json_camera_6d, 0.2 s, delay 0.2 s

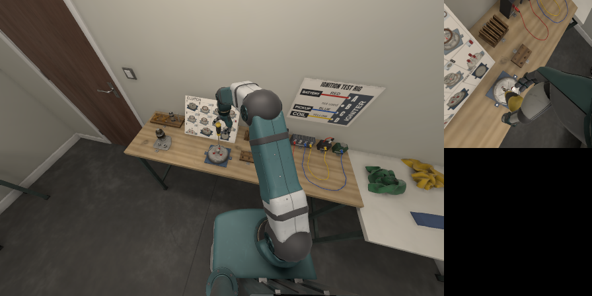R -16 -126 893, -56 30 77, 75 59 31, 66, tips 15 6 124, 24 87 125, 6 87 126. Base. Head 1 54. Camera 925, 0 -59 -81
{"arm": {"position": [-0.016, -0.126, 0.893], "rotation": [0.364, -0.750, 0.553, 0.745, 0.590, 0.310], "gripper": 0.066, "thumb": [0.015, 0.006, 0.124], "index": [0.024, 0.087, 0.125], "middle": [0.006, 0.087, 0.126]}, "base": [0.000, 0.000, 0.000], "head": [0.017, 0.943]}

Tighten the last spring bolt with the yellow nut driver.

{"arm": {"position": [-0.016, -0.128, 0.895], "rotation": [-0.432, -0.730, 0.530, 0.720, 0.075, 0.689], "gripper": 0.067, "thumb": [0.015, 0.006, 0.124], "index": [0.024, 0.087, 0.125], "middle": [0.006, 0.088, 0.125]}, "base": [0.000, 0.000, 0.000], "head": [0.015, 0.941]}
